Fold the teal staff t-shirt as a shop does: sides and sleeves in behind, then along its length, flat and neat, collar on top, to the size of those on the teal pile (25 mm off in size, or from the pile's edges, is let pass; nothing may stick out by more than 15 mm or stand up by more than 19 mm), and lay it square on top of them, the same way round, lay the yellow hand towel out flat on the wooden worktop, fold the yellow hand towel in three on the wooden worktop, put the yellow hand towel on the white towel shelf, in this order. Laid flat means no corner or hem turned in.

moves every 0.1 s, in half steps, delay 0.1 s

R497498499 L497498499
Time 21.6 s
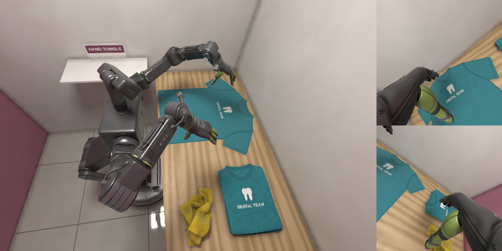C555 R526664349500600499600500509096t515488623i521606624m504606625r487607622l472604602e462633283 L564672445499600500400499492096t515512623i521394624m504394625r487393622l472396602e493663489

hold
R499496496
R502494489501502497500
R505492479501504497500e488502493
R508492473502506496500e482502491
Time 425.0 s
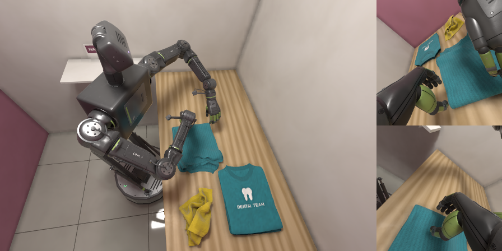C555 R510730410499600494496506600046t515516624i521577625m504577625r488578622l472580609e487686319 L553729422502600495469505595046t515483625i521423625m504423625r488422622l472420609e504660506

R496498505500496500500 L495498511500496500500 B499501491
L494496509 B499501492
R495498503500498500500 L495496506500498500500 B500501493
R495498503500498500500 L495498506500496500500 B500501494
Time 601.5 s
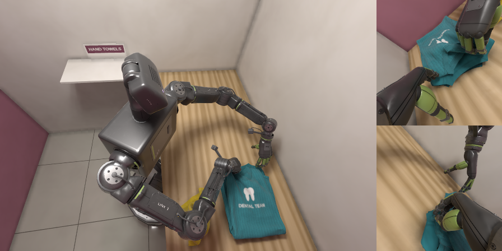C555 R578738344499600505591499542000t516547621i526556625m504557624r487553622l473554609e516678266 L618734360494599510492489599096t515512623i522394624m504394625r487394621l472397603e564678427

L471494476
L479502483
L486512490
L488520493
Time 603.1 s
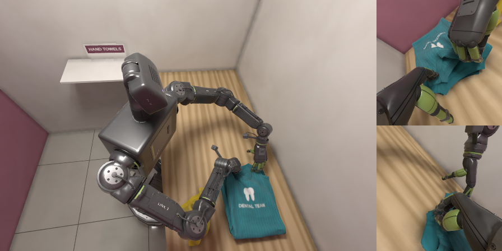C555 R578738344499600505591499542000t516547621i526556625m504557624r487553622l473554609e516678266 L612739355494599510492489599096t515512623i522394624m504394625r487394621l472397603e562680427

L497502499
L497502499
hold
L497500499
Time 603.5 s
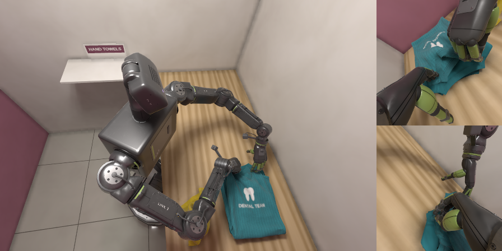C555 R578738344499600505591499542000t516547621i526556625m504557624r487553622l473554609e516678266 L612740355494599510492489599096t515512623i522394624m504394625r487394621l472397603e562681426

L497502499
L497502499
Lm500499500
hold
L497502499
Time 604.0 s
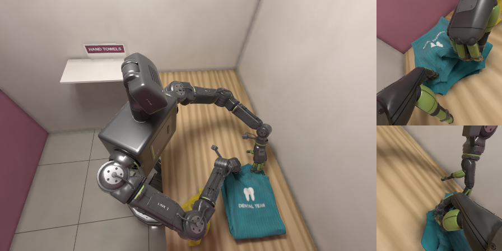C555 R578738344499600505591499542000t516547621i526556625m504557624r487553622l473554609e516678266 L612740355494599510492490599096t515512623i522394624m504394625r487393621l472397603e562681426

Lr500499500
L497500499503500501500
hold
Lr500500501
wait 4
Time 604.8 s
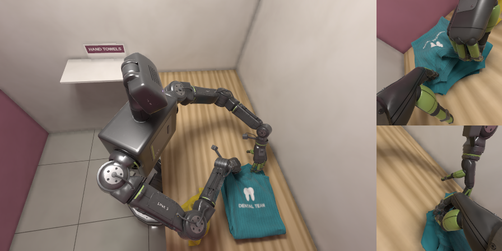C555 R578738344499600505591499542000t516547621i526556625m504557624r487553622l473554609e516678266 L612740355494599510492490599096t515512623i522394624m504394625r487393622l472397603e562681426

hold
L499502503r501501499
L502502503
L505500504m499499500
L505500504
L505500504r499500500
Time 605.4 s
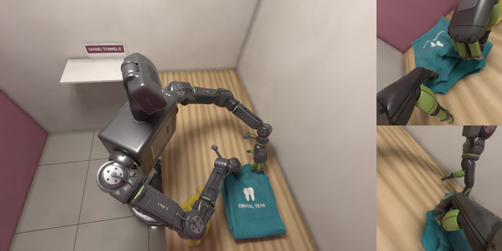C555 R577738344499600505591499542000t516547621i526556625m504557624r487553622l473554609e516678266 L613740356494599510492490599096t515512623i522394624m505392625r488393621l472397603e563681426

L506500505
L506500505m498501501
L505500504
L505500504m497503501
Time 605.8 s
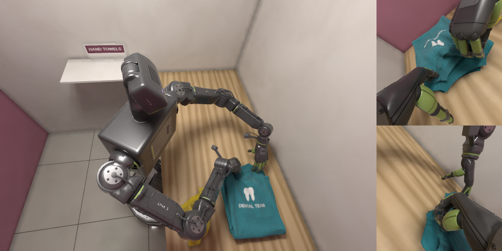C555 R578738344499600505591499542000t516547621i526556625m504557624r487553622l473554609e517678266 L615740357494599510492490599096t515512623i522394624m505391625r488393621l472397603e563681425

L505502504
L506500505
L506500505m498504501
L505502504
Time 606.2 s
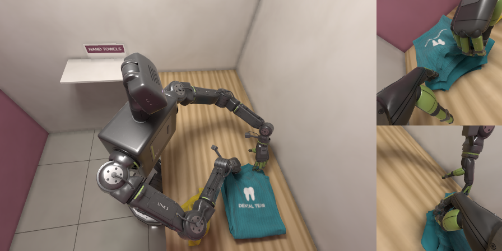C555 R578738344499600505591499542000t516547621i526556625m504557624r487553622l473554609e516678266 L616740357494599510492490599096t515512623i522394624m504393625r487393621l472397603e563681425

L505502504
L506500505
L506502505
L505502504m499503501
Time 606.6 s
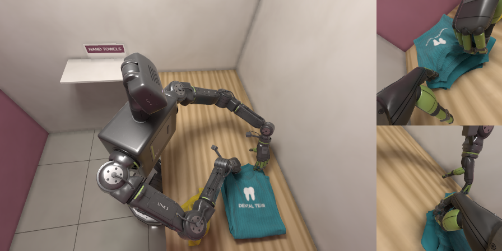C555 R578738344499600505591499542000t516547621i526556625m504557624r487553622l473554609e516678266 L618740358494599510492490599096t515512623i522394624m504393625r487393621l472397603e563681424

L503502505
L503502505
hold
Lm498504500
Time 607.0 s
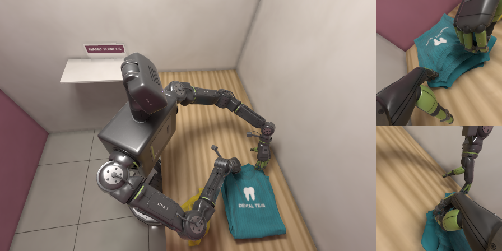C555 R578738344499600505591499542000t516547621i526556625m504557624r487553622l473554609e516678266 L618740358494599510492490599096t515512623i522394624m504394625r487393621l472397603e564681423

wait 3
L497500502
Lm499502501
hold
L498500501
hold
hold
Lm500501501
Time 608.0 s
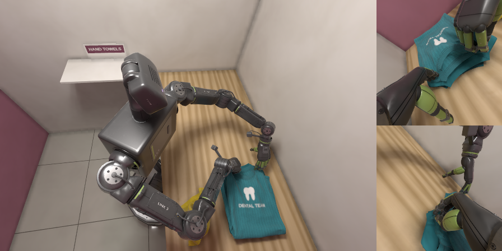C555 R578738344499600505591499542000t516547621i526556625m504557624r487553622l473554609e517678266 L619740359494599510492490599096t515512623i522394624m504394625r487393621l472397603e564681424

hold
hold
hold
hold
Lm499501500
hold
Lm499500500
hold
hold
hold
hold
hold
hold
hold
hold
hold
Lm500499500
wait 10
R499500503
R501502504
R502502506
R503500508
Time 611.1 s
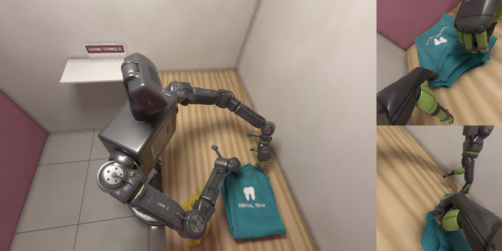C555 R578738344499600505591499542000t516547621i526556625m504557624r487553622l473554609e517678267 L619740359494599510492490599096t515512623i522394624m504394625r487393621l472397603e564681424

R501500509
R502502506
R502502506
R502502506
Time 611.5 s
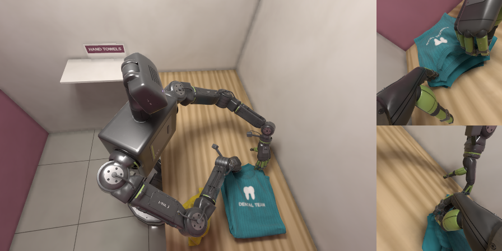C555 R579739346499600505591499542000t516547621i526556625m504557624r487553622l473554609e517679269 L619740359494599510492490599096t515512623i522394624m504394625r487393621l472397603e564681424

hold
R498498501
Lm499499499
hold
Lm499499500
hold
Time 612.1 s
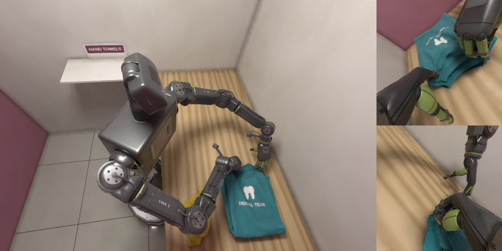C555 R579739347499600505591499542000t516547621i526556625m504557624r487553622l473554609e518679270 L619740359494599510492489599096t515512623i522394624m504393625r487393621l472397603e564681424

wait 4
L501500502
L503500505
L505502504
L505500504m499501501
L506500505
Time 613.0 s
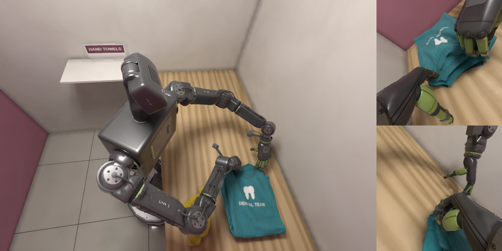C555 R579739347499600505591499542000t516547621i526556625m504557624r487553622l473554609e518679270 L619740359494599510492490599096t515512623i522394624m505392625r487393621l472397603e564681423

L506500505m498502501
L505500504m497503501
L505500504m497504501
L505500507
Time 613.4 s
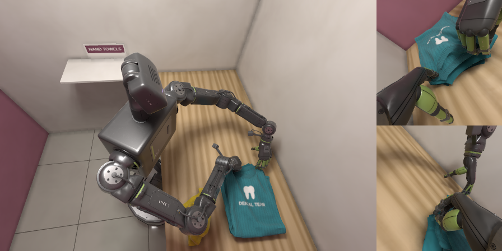C555 R579739347499600505591499542000t516547621i526556625m504557624r487553622l473554609e518679270 L621740360494599510492490599096t515512623i522394624m505391625r487393621l472397603e564680422

L505500507m498505501
L506500505m498505501
L505500504
Lm498505501
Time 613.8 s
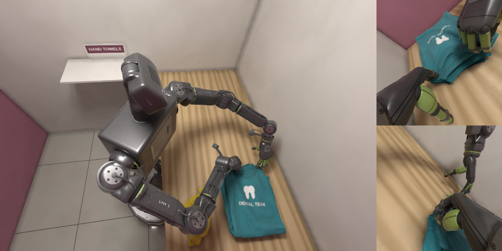C555 R579739347499600505591499542000t516547621i526556625m504557624r487553622l473554609e518679270 L622740361494599510492490599096t515512623i522394624m504393625r487393621l472397603e565680422

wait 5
Lm499504500
hold
hold
hold
L497500502m500503501
hold
hold
Lm500503501
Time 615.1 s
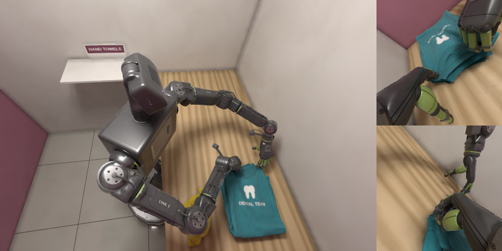C555 R579739347499600505591499542000t516547621i526556625m504557624r487553622l473554609e518679270 L623740361494599510492490599096t515512623i522394624m504394625r487393621l472397603e565680422

hold
hold
hold
hold
hold
Lm500502501
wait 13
Lm500502500
hold
hold
hold
hold
hold
L490502500m500502501
L484502499
L482500498
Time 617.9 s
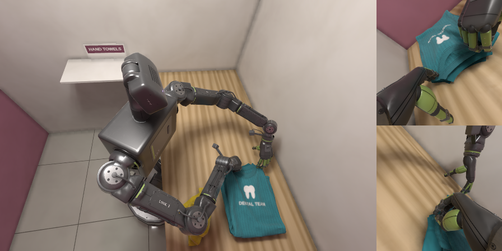C555 R580739347499600505591499542000t516547621i526556625m504557624r487553622l473554609e518679270 L622740361494599510491490599096t515512623i522394624m503394625r487393621l472397603e564680423

L481502496
L481502496
L481502496
L481502496m502501500
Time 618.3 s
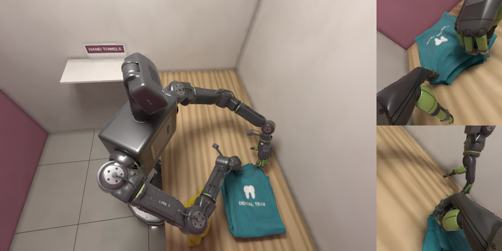C555 R579739347499600505591499542000t516547621i526556625m504557624r487553622l473554609e518679270 L619740361495599510491490599096t515512623i522394624m503395625r487393621l472397603e563681425

L481502496
L480502499m502500500
L480502499
L481502496m502500501
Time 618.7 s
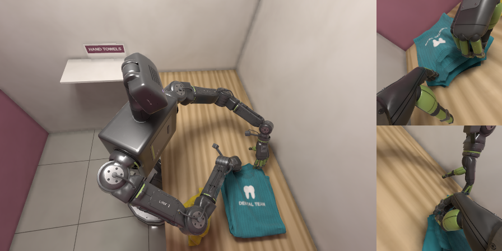C555 R579739347499600505591499542000t516547621i526556625m504557624r487553622l473554609e518679270 L616740360494599510491490599096t515512623i522394624m503395625r487393621l472397603e562681427

L481502496m502500501
L481502496m502499501
L481502496
L481502496m502499500
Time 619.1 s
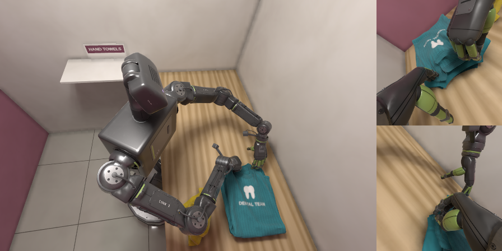C555 R579739347499600505591499542000t516547621i526556625m504557624r487553622l473554609e518679270 L613740360495599510491490599096t515512623i522394624m504394626r487393621l472397603e561681429

L482502498
L486502497m502500500
hold
hold
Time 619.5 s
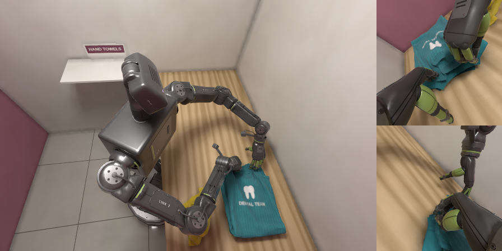C555 R579739347499600505591499542000t516547621i526556625m504557624r487553622l473554609e518679270 L611740359494599510491490599096t515512623i522394624m504393625r487393621l472397603e561681430

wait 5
L494490499m501501500
L494484499
L498474497
L502468496m499500500
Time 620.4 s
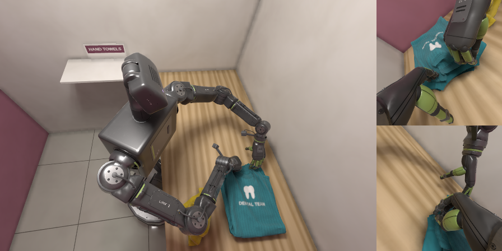C555 R580740347499600505591499542000t516547621i526556625m504557624r487553622l473554609e518679270 L611737359494599511492489599096t515512623i522394624m505394625r487393621l472397603e561680430

L507466493501500497500
L514472488500502493500
L527476479500502490500
L537480472500502490500
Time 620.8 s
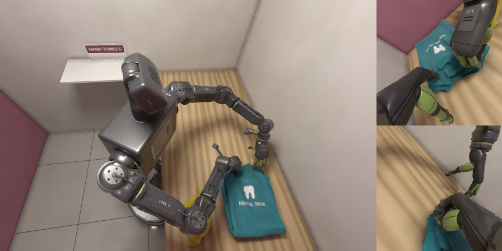C555 R579739347499600505591499542000t516547621i526556625m504557624r487553622l473554609e518679270 L615732357498599511492489599096t515512623i522394624m504394625r487393621l472397603e563678428

L539484469500502490500
L538488467502500489500
L532494466502500489500
L528500466500502490500
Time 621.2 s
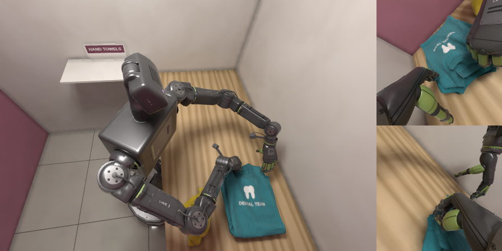C555 R580740347499600505591499542000t516547621i526556625m504557624r487553622l473554609e518679270 L625730349506599512492489599096t515512623i522394624m504394625r487393621l472397603e567678418

L522504468500502490500
L515506473502500492500
L511506478501500494500
L508504483499500496500
